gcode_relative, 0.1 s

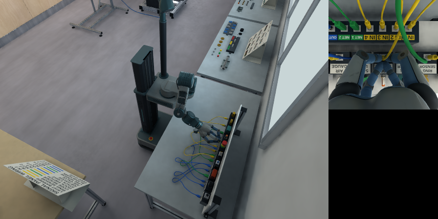R 564 -294 165, 89 -2 -46, 34 70 63, 6, tips 0 -17 155, 18 0 156, 0 8 152, -9 0 151. Base. Camera 498 -1027 1385, -25 54 -81, 91 41 -1

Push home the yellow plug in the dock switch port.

G91 G1 X2.9 Y0.2 Z0.1 A0.0 B0.0 C0.0 S0.0
